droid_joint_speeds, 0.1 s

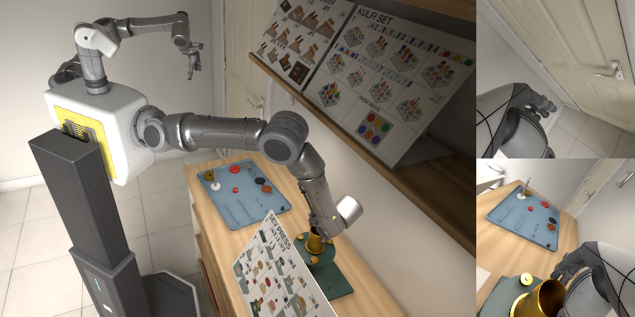R joints -19 110 -60 88 28 47 33, 274 -707 188, 0 -1 -100, 77 64 -1, 60, tips 12 12 134, 25 89 135, 6 89 135, -11 43 71. L joints 97 47 -71 91 -112 93 -97, 662 82 488, 0 0 -100, -94 -35 0, 104, tips 9 10 133, 25 -112 135, 6 -113 135, -11 -113 131. Torso joints 924. Base. Camera -555 -843 1083, 70 39 -59, 49 -87 1

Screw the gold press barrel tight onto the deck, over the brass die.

[0.72, -0.52, 0.14, -1.10, -2.03, 1.31, -0.25, 0.42, 0.000, 0.000, 0.000, 0.000, 0.000, 0.000, 0.000, 0.000, 0.000, 0.000, 0.000, 0.000, -0.01, 0.00, 0.00, -0.01, 0.00, -0.01, -0.01, 0.00, 0.000, 0.000, 0.000, 0.000, 0.000, 0.000, 0.000, 0.000, 0.000, 0.000, 0.000, 0.000, 0.000, 0.000, 0.000, 0.00]
